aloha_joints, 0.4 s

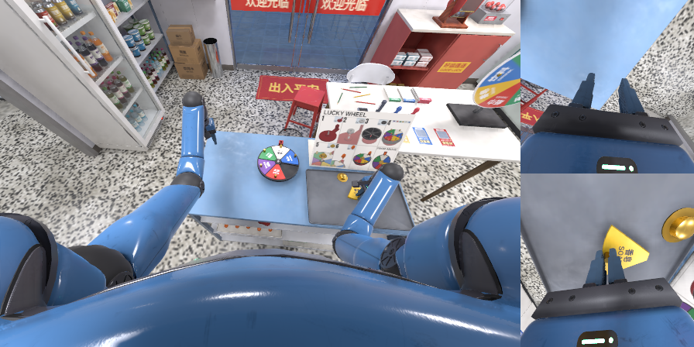R joints 41 12 93 0 -104 40, 404 -494 34, 0 0 -100, 99 16 0, 11. L joints 1 40 71 0 -111 12, 652 224 164, 0 0 -100, -23 97 0, 44. Torso joints 750. Base. Camera 97 -2 809, 50 -2 -87, -3 -100 0
[0.015, 0.700, 1.232, 0.002, -1.931, 0.216, 0.47, 0.710, 0.203, 1.615, 0.000, -1.814, 0.696, 0.11, 0.750, 0.000, 0.000, 0.000]

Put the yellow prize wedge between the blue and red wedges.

[0.015, 0.700, 1.232, 0.002, -1.931, 0.216, 0.47, 0.704, 0.217, 1.694, 0.000, -1.908, 0.692, 0.00, 0.750, 0.000, 0.000, 0.000]
